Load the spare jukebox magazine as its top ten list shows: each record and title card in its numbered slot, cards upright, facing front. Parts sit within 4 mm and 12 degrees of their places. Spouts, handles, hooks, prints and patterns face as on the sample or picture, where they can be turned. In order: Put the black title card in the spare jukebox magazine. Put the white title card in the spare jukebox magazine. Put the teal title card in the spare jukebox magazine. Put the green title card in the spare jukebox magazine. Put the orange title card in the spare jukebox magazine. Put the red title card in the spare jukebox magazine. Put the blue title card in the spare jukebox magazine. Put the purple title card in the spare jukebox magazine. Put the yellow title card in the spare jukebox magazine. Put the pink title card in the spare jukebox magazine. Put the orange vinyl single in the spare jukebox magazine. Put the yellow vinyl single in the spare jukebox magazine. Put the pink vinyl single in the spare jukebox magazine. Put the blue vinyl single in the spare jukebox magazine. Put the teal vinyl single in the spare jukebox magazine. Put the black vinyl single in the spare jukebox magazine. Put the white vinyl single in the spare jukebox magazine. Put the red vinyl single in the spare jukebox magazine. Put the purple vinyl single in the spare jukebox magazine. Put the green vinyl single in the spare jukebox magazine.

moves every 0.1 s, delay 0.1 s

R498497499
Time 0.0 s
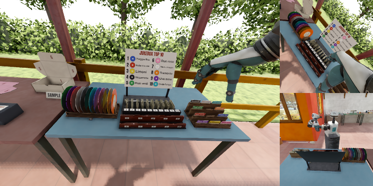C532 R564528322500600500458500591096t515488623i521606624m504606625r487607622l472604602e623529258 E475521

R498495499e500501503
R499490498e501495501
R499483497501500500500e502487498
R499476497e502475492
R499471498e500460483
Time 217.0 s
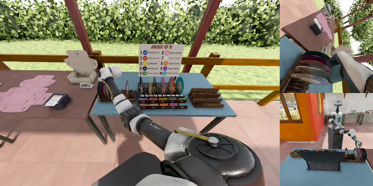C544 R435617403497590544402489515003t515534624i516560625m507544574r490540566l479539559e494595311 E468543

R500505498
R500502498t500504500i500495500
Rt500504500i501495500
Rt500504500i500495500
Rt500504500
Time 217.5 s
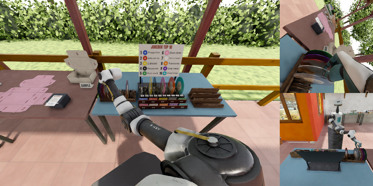C544 R435621403497590544402489515000t515538624i516554626m507544574r490540566l479539559e494596311 E468543

Rt501505498i501492497
Rt502517493i503484493m500500497r500500497l500501498
Rt504527487i505476487l501500497
Rt504530485i505477487m500500497r500500497l501500497
Rm500500497r500500497l501500498
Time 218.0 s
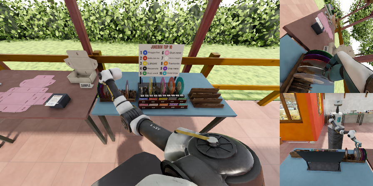C544 R435621403497590544402489515000t515539624i517549625m507544572r490541564l479539558e494596311 E468543

Rt504527487i505475487m500500497r500500497l500500498
Rm500500497r500500497l500500498
hold
Ri505474486m500500497r500500497l500501498
R499497499
R499488499m500500497r500501498l500501498
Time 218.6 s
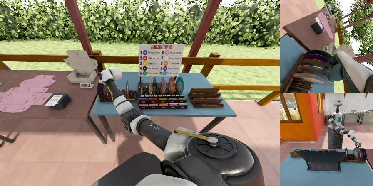C544 R435621403497590544402489515000t514541624i517551625m507544567r490540559l479539554e494596311 E468543

R500477498
R500465498m500501498r499501499l500501499
R500458498
R500449499
R500442499t505526487m500501499r500501499l500501499
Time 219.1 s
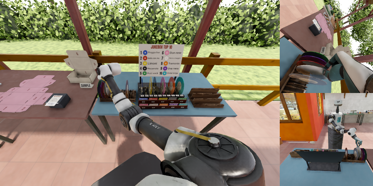C544 R435610403497590544402489515000t514541624i517551625m507545564r490541557l478541552e493592312 E468543

R500438499
R501437498
R506438499
R515443500
R533462502500500501500
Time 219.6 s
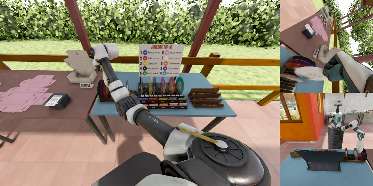C544 R436582403497590544402489515000t514541623i517551625m507546563r490542556l478542551e490579318 E468543

R550481503
R561496504500499501500
R562498505
R562499505501499501500
R561498504501499501500
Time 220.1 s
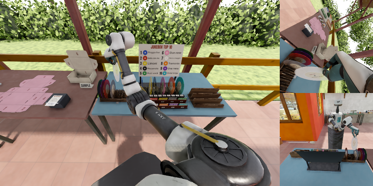C544 R458572405495589545402488514000t514541623i517551625m507546563r490542556l478542551e503582326 E468543

R561498504
R561498504500499501500
R561499504500499501500
R562499504501499501500
R561498504501499501500t506526488i505475487r500501500
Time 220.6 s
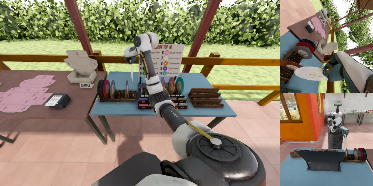C544 R488572408493589545402486513000t514541623i517551625m507546563r490542556l478542551e531587332 E468543

R561498505501499501500
R561498505
R561499505501499501500
R561498504
R561498504501499501500
